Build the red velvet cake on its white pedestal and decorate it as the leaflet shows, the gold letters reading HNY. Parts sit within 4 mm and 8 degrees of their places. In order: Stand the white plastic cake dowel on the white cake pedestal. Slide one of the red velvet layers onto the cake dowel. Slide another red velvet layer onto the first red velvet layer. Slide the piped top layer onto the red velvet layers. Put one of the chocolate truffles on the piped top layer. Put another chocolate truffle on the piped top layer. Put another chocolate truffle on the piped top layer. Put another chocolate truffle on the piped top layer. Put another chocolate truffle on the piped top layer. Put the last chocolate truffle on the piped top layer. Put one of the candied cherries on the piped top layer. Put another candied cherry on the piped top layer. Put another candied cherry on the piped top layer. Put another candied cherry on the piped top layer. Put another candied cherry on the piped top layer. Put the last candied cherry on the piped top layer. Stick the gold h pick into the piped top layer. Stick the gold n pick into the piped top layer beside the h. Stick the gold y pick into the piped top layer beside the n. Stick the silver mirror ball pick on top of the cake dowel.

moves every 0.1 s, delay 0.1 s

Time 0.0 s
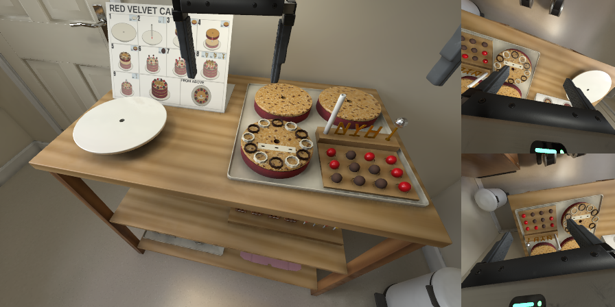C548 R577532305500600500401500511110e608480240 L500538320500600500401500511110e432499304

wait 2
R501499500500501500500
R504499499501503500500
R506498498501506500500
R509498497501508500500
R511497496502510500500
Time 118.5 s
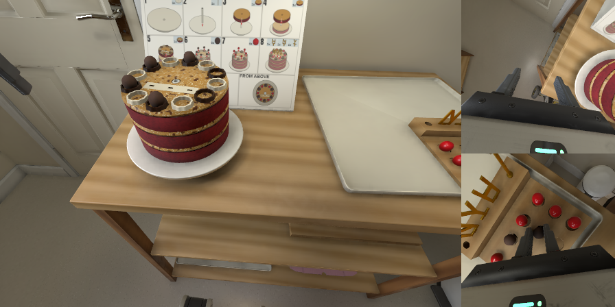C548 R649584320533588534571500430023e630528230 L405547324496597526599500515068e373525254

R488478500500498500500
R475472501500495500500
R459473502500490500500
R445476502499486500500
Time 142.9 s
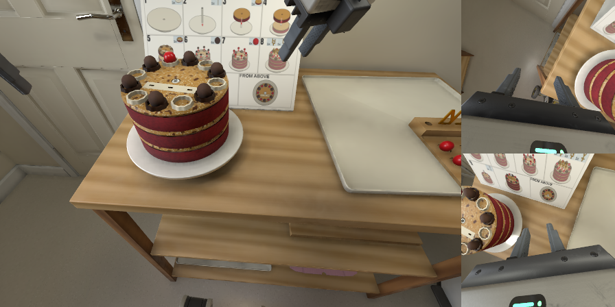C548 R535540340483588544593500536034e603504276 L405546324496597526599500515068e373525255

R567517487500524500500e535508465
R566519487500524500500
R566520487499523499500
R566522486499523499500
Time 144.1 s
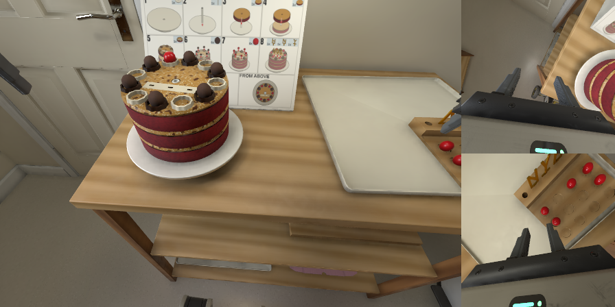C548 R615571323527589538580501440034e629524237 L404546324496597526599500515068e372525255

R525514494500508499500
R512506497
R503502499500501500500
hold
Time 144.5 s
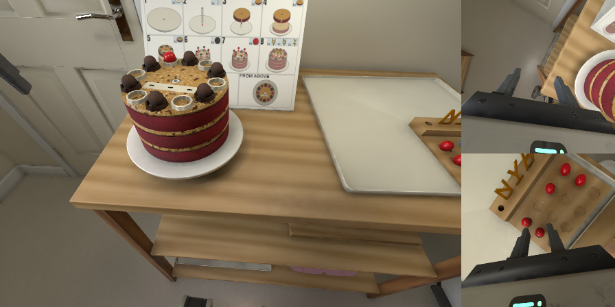C548 R625576321532588534573500432034e629526233 L405546324496597526599500515068e373525255

hold
R499504500
R499509500
R500515500
R499518500
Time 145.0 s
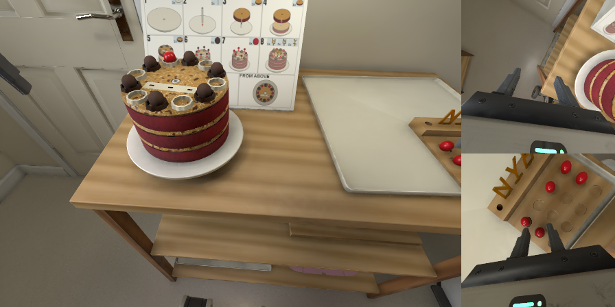C548 R625578321532588534573500432034e629527233 L405546324496597526599500515068e373525255

R500515500
R500510500500500500485
R500505500
hold
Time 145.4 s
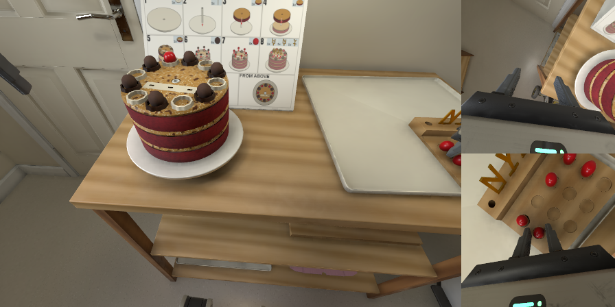C548 R625584321532588535573500432022e629528234 L405546324496597526599500515068e373524255

hold
R500501500
R499496500
R497488500
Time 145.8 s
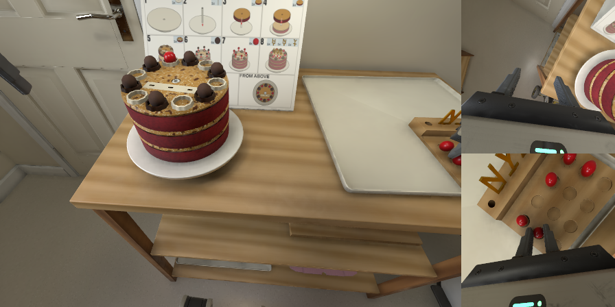C548 R625584321532588534573500432021e629528234 L405546324496597526599500515068e373524255

R488477502500497500500
R475470504500493500500
R458470506500489500500e497487513
R444472507500485500500
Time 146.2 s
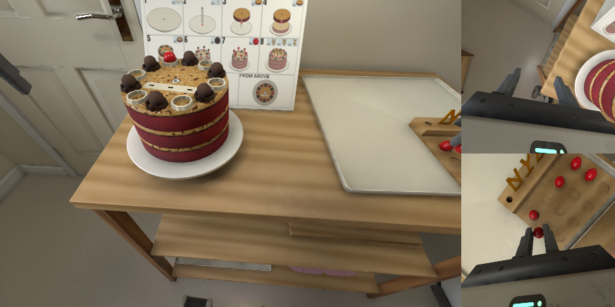C548 R617574322529588537578500437021e629526235 L405546324496597526599500515068e373525255

R438473508500481500500
R436474508500480500500
R436473509500480500500
R436472508499481501500e485477532
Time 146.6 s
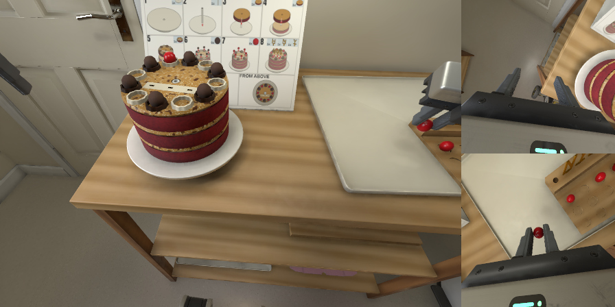C548 R586560326517588544594499465021e625518249 L405546324496597526599500515068e373525255

R436472508499482501500e481474533
R436473508500482500500e477476534
R436474508500481500500e474479534
R436474508500481501500e471479532
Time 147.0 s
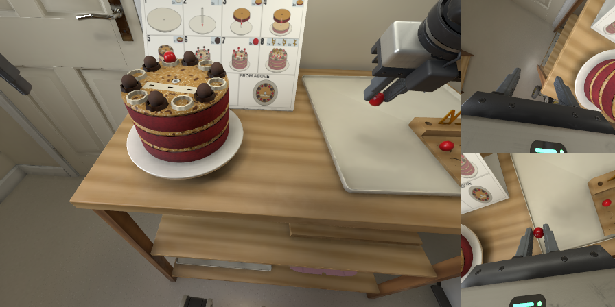C548 R557548329504588547600499493021e615507264 L405546324496597525599500515068e373524255

R435474507500481501500
R435475507500481500500
R434478507501481500500
R434480507501481501500
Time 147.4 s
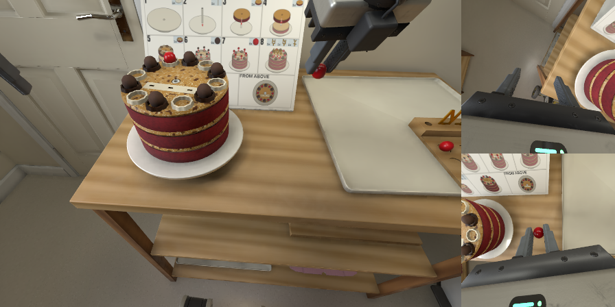C548 R532538332492589546598499518021e603501274 L405547324496597526599500515068e373525255

R433482507500480501500e455489524
R432485507500480501500e452491522
R431489507500480501500
R432495507500480500500
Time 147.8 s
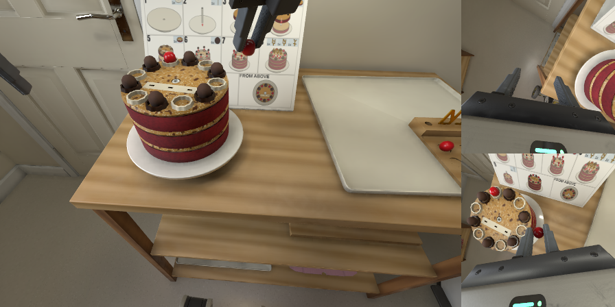C548 R502531335478589541589500547021e583496285 L405546324496597526599500515068e373525255

R432500507501479500500
R432505507501479501500
R435511506501480501500
R442515506501483501500
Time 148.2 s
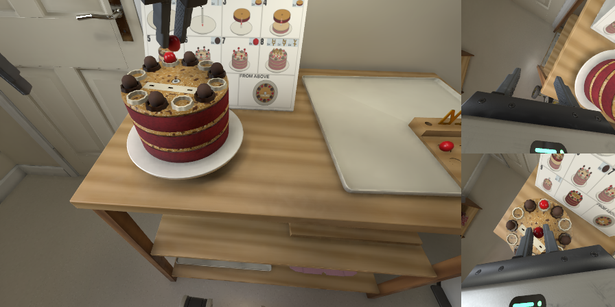C548 R472532337467589532570500572021e559498293 L405547324496597526599500515068e373525255

R457513505501488501500
R473510503501493500500
R488506502
hold
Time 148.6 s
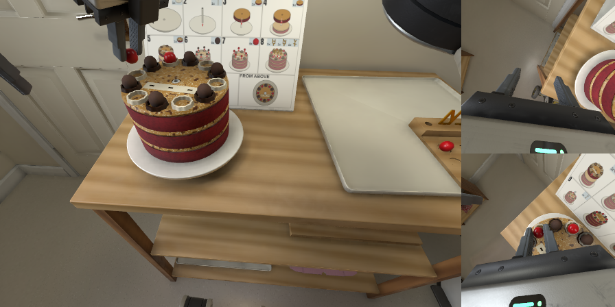C548 R455537339462589527557500582021e539504293 L405547324496597526599500515068e373525255

hold
hold
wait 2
R500503501
R500508501
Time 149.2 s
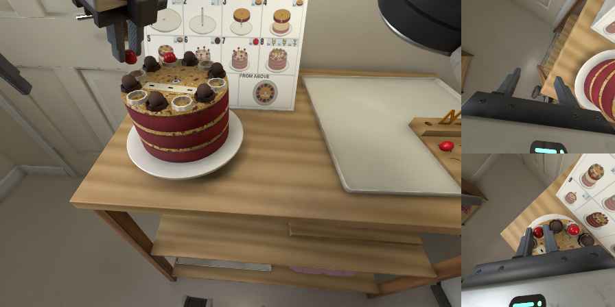C548 R455537339462588527557500582021e540504294 L405547324496597526599500515068e373525255

R501513500
R501515500
R501512500
R500507500500500500509
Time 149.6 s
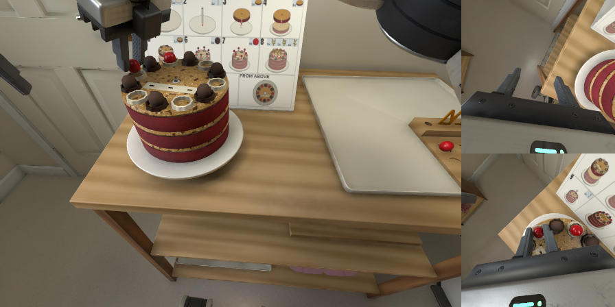C548 R455543339462588527557500582021e541507295 L405547324496597526599500515068e373525255

R500503500
hold
hold
R500499500
R501494500
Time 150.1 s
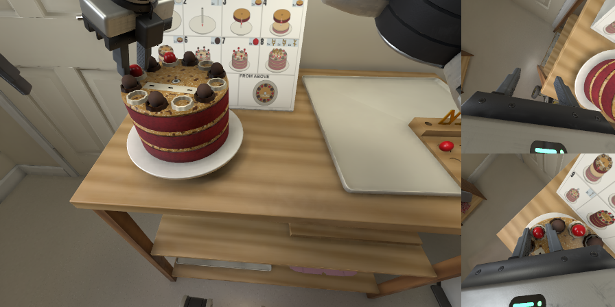C548 R455544339462588527557500582030e541507295 L405547324496597526599500515068e373525255

R503486500
R514478499500501500500
R529473497500502500500
R547476496500503500500
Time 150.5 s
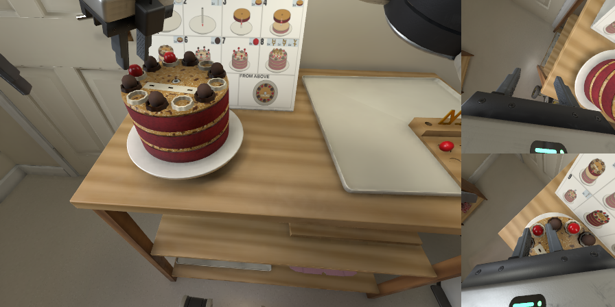C548 R460537339462588528558500581030e547503294 L405547324496597526599500515068e373525255

R559482495500505500500
R566489494499506500500
R569493493499506500500
R570497493499506500500
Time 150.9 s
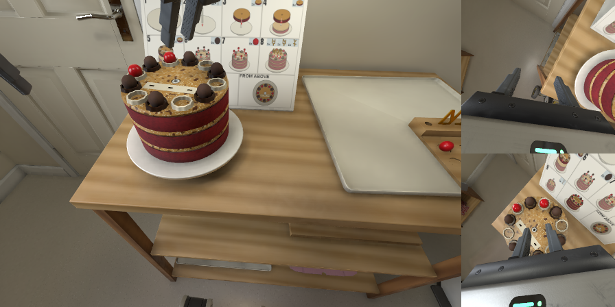C548 R486530336464588531564500577030e573501291 L405547324496597526599500515068e373525254

R569501493499506499500e558505479
R569506494499505499500e555508475
R569509494500505499504
R569512494500506500500
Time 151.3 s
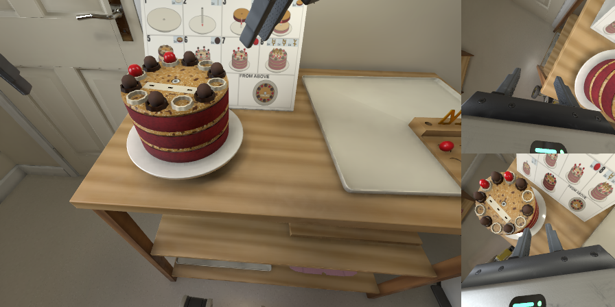C548 R516530334467588534570500571030e598504281 L405547324496597526599500515068e373525255

R568514493499506500500
R568517493499505499500
R567518494499505499500
R567519494499506500500
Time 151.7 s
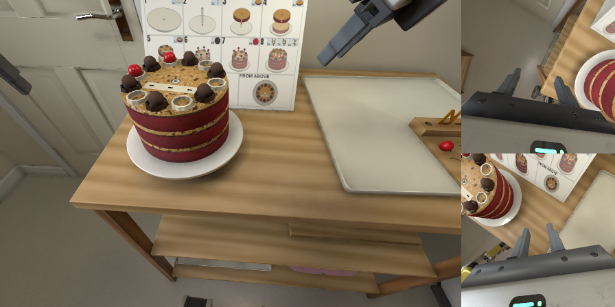C548 R546537331470588536576500565034e617514265 L405546324496597526599500515068e373525255

R566520494500506500500e526516457
R566521494500505499500
R566521494500505499500
R566521494500506500500
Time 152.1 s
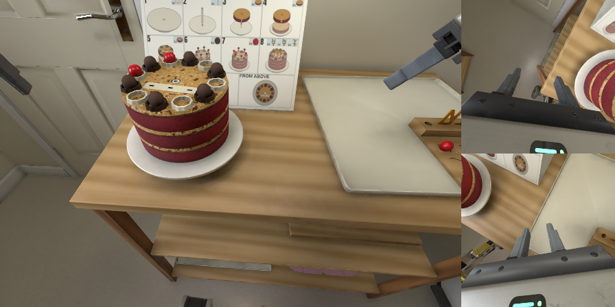C548 R576546328473588538581500558034e626522246 L405547324496597526599500515068e373525255

R566520494500506500500
R566520494499506500500
R566519494499506500500
R567518493500505499500
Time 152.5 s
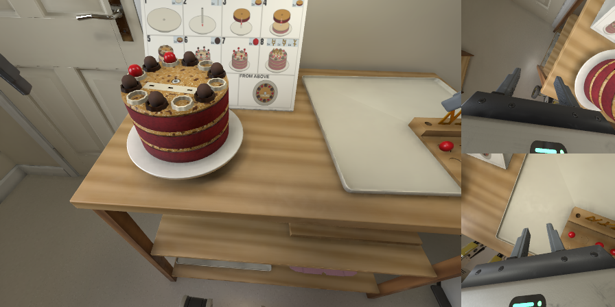C548 R605555325476588540586501551034e629527234 L405547324496597526599500515068e373525255

R567518493500505499500
R567518494500506499500
R566517494500506500500
R562518494500506500500
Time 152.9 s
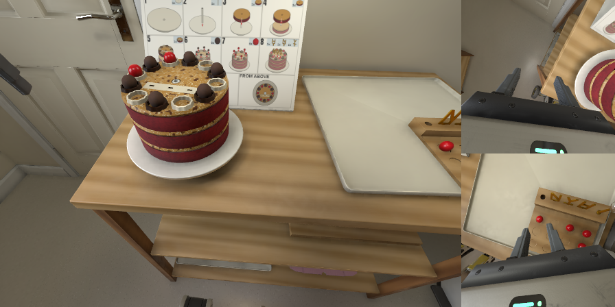C548 R635563322479588542590500544034e630528231 L405547324496597526599500515068e373525254

R555520495500505499500
R543521497500504499500
R531521498e499499511 Le501500500
R518517500500501499500
